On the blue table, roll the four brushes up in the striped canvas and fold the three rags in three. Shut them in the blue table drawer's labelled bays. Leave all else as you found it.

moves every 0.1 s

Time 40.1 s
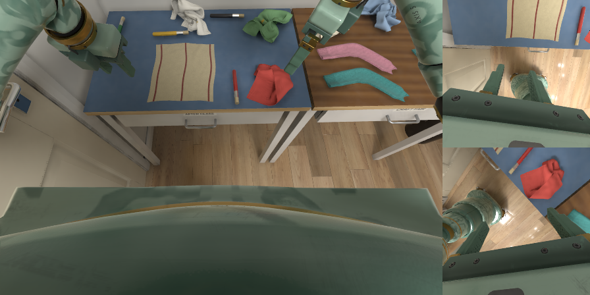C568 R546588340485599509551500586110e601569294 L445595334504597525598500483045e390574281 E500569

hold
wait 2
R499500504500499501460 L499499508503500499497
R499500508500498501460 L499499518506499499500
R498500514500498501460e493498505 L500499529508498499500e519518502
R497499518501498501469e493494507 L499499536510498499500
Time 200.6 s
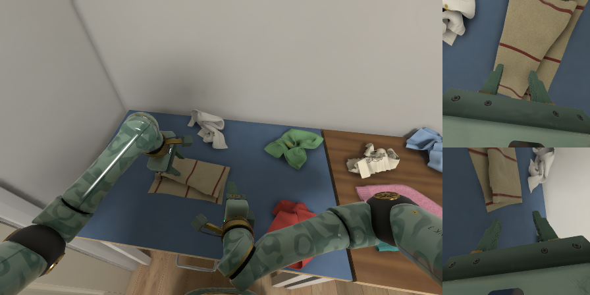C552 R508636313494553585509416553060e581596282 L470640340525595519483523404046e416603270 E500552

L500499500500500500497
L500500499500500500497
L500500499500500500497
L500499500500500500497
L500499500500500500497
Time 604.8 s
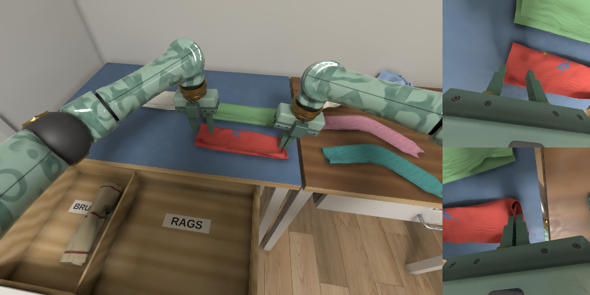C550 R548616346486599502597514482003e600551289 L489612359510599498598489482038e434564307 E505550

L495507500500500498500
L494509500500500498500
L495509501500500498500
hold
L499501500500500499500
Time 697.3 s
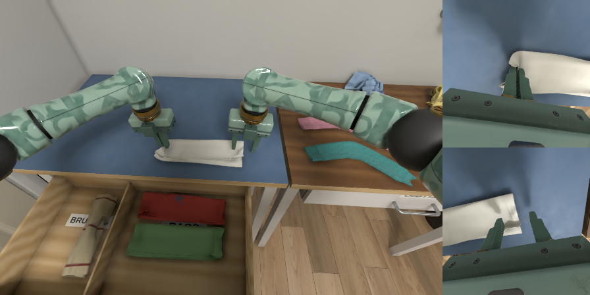C550 R519621348491600501599509490048e575555298 L459624353511599499599489490004e405565299 E505550

R496496499
hold
hold
hold
R499501500
R498503501
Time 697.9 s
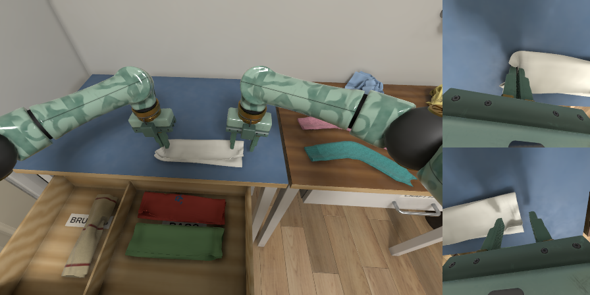C550 R518621348491600501599509490048e574555299 L459624353511599499599489490004e405565299 E505550

R496506501
R495508501500499499500
R495509501
R496508501500500500500
R497506501
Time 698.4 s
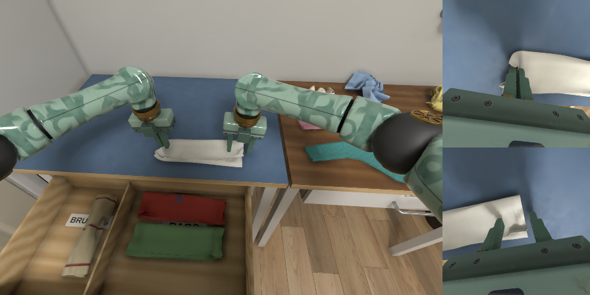C550 R516625349492600501599508490048e571557299 L459624353511599499599489490004e405565299 E505550

R497504500
R498502500
hold
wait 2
R500501499
R500502500
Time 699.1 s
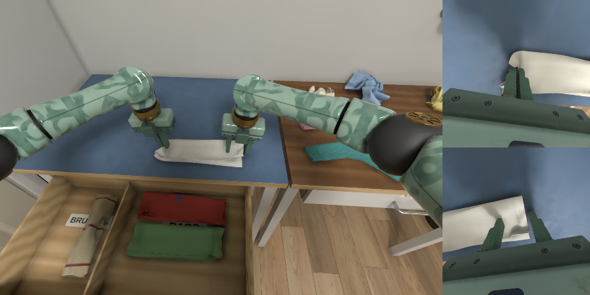C550 R515626349492600501599508490048e569558299 L459624353511599499599489490004e405565299 E505550

R500503500
R500503500
R499503499
hold
hold
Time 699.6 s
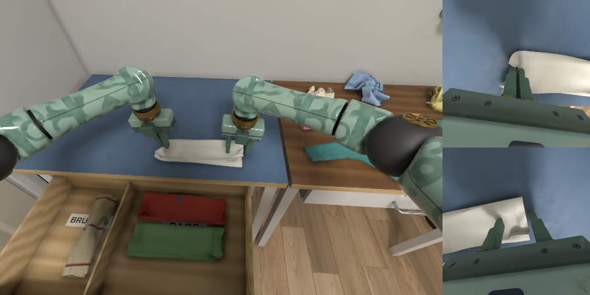C550 R515627350493600501599508490048e569559299 L459624354511599499599489490004e405565299 E505550

hold
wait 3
R499502499500500501491
R498502499500500502500
R497502500500500503497
R497502500
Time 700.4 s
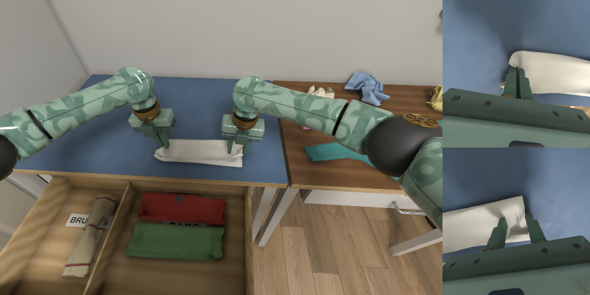C550 R515627350491600501599509490036e569559299 L459624354511599499599489490004e405565299 E505550

R496502500500500503500
hold
R495503499
R495503499500499502500
hold
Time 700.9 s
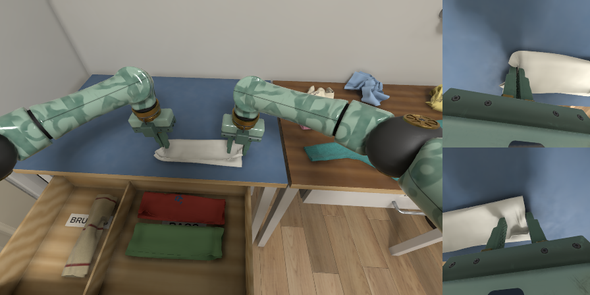C550 R515627350490600501599510490037e569559299 L459624354511599499599489490004e405565299 E505550

hold
R496503500500500502491
R495502500500500503500
R493502500500500504493
R494502500501500504500
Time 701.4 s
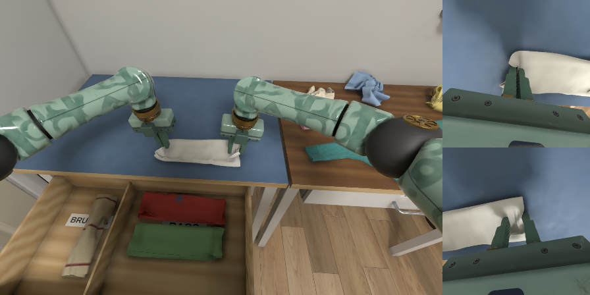C550 R514627350488599501599512490026e569559299 L459624354511599499599489490004e405565299 E505550

R494502500501499504500
R494502500500499504500
R494502500500500504500
R495502500
hold
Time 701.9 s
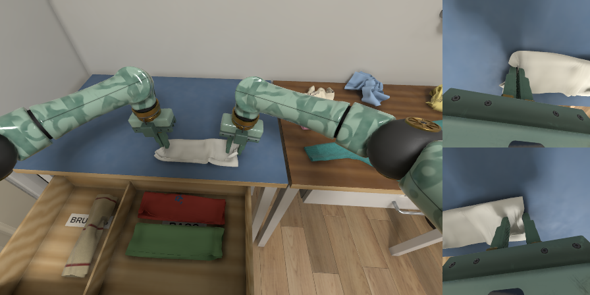C550 R512627350484599501598516490026e570560298 L459624354511599499599489490004e405565299 E505550

hold
R496502500500500500519
R495502500500500499500
R497502500500499497500
R498502500500500497500
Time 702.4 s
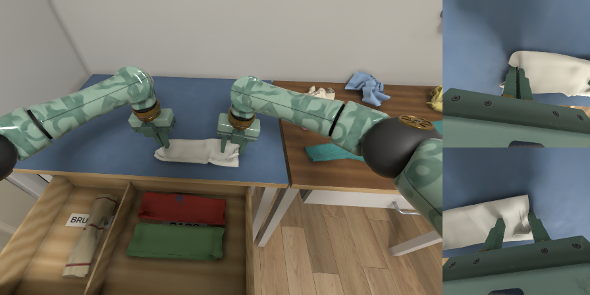C550 R511627350487599501599513491045e568560299 L459624354511599499599489490004e405565299 E505550

R497502500500500497500
R497502500500500497500
R496501500500500496500
R496501500500500497500
hold
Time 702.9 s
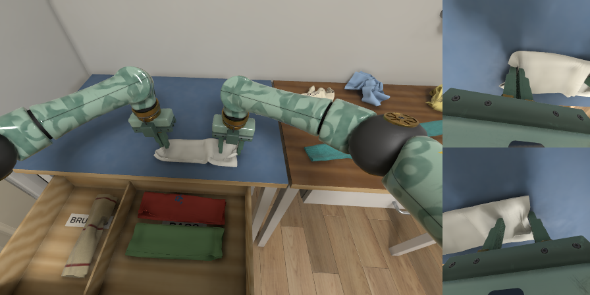C550 R509627350494600500599506490045e562559299 L459624353511599499599489490004e405565299 E505550

hold
hold
R500501500
hold
R500502500
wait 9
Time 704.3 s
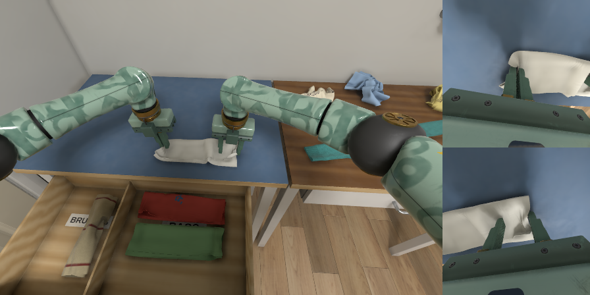C550 R509627350494600501599506490045e562559299 L459624354511599499599489490004e405565299 E505550

R501503500500500500491
hold
R501502500500500500497
R502502500500500499500
R503502500
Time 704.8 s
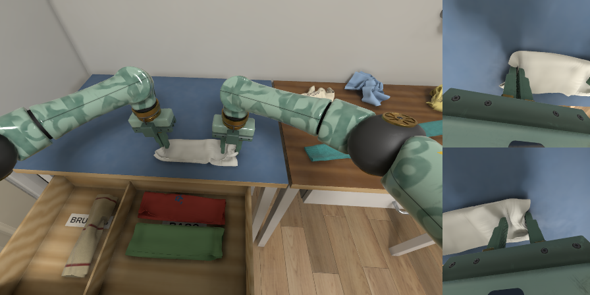C550 R510628350495600500599505491033e562559299 L459624353511599499599489490004e405565299 E505550

R504502500
R503502500500500499500
R502502500
hold
hold
R503502500500500499491
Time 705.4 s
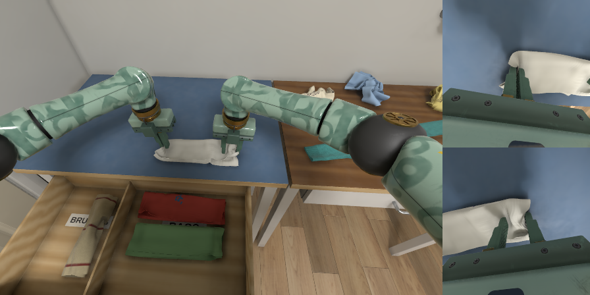C550 R510628350495600500599505491033e562559299 L459624354511599499599489490004e405565299 E505550

R504502499
R504503499500500499497
R504503499500500500500
R505503499
R505503500
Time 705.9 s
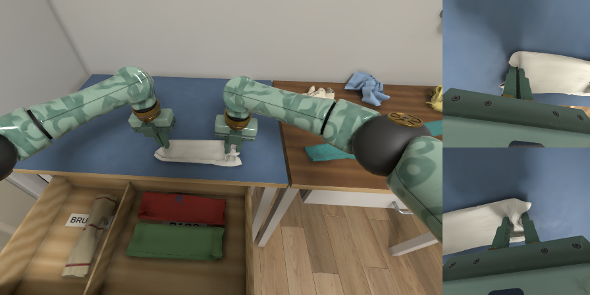C550 R511628350494600501599506491023e564559299 L459624354511599499599489490004e405565299 E505550

R504503500
hold
hold
R502502499500500499493
R501502499500500500500
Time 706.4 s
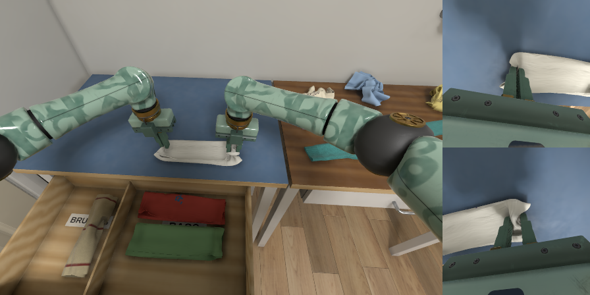C550 R512627350494600501599506491017e565559299 L459624353511599499599489490004e405565299 E505550

R500502500500500500493
R499502500500500500500
R498502499500500500496
R498502499500501501500
R498502499500501501496
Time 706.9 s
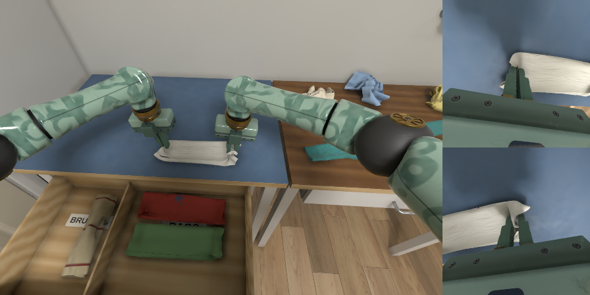C550 R511627350493600501599507490007e565559299 L459624353511599499599489490004e405565299 E505550

R497501500500500501500
hold
R498502499
R499502499500500500497
R500501499
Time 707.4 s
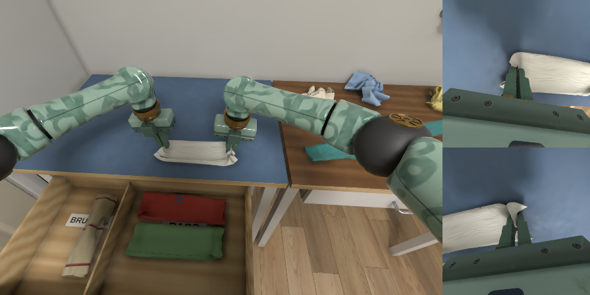C550 R510627350492600501599508490006e564559299 L459624354511599499599489490004e405565299 E505550

hold
hold
R500502499
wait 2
R500499499 L500498499
R500496499 L500496499
R500493499 L500493500
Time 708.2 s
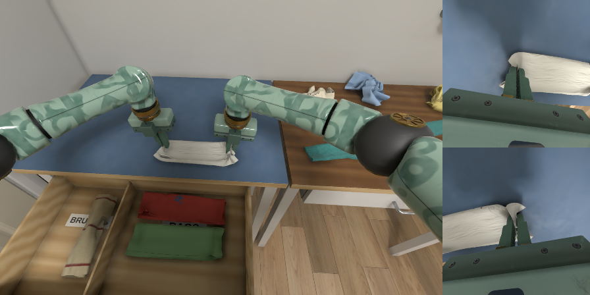C550 R510627350492600501599508490006e565559299 L459623353511599499599489490004e405565299 E505550

R501490499499500500500 L500491499500499500500
R501489500 L500491499
R500489500 L500491499
R500489499 L501490499
R500488499 L501490499
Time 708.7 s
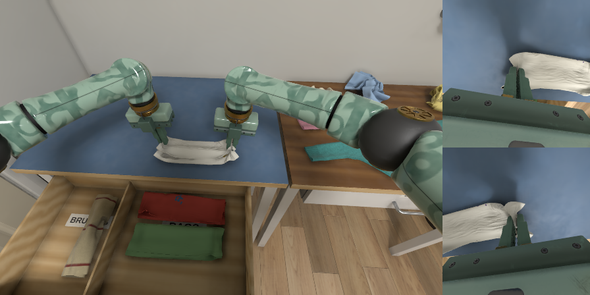C550 R510622350492600500599508490006e566556299 L459619353511599499599489491004e404562299 E505550

R500488499 L500490499
R500488499 L500489500
R500488499 L500488500
R500487499 L500488499
R500487499 L500489499
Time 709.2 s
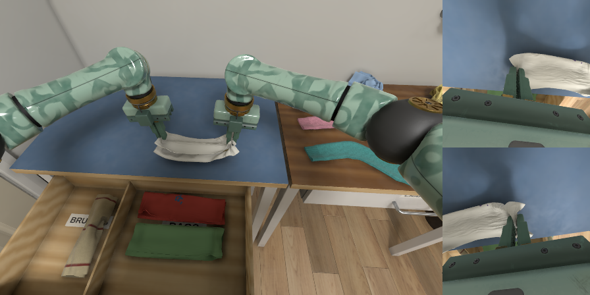C550 R510615349492600500599508490006e567552300 L459613353511599499599489491004e403559300 E505550

R500488500 L500488499
R500488500 L500488499
R500488499 L500489499
R501490499 L500491499
R500493499 L500493500
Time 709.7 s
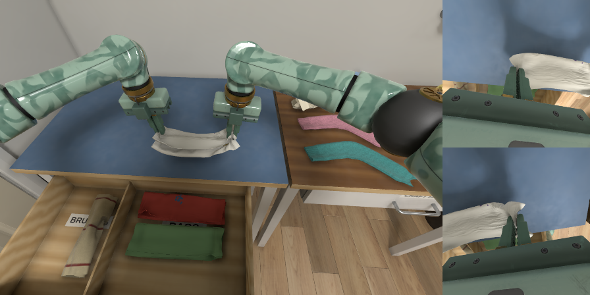C550 R510609350492600500599508490006e567549301 L459608353511599499599489491004e403556300 E505550

hold
hold
hold
hold
B494505503
B485513507
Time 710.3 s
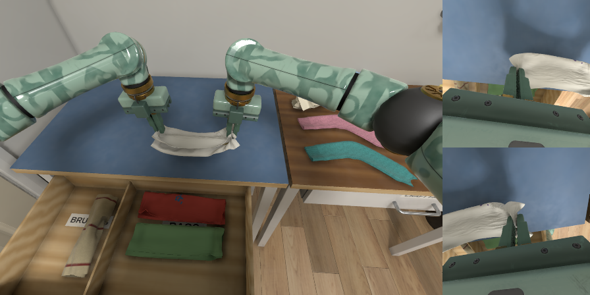C550 R510608349491600500599509490006e566548300 L459607353511599499599489491004e402556300 E505550

B477518510
R498497497 B477519510
B483514508
hold
hold
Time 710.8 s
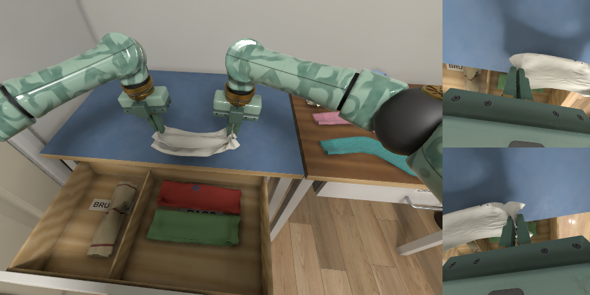C550 R510608350492600501599508490006e568549301 L459607353512599499599488491004e404556301 E505550

hold
L500499499
R498498498500499500500
hold
R501500500
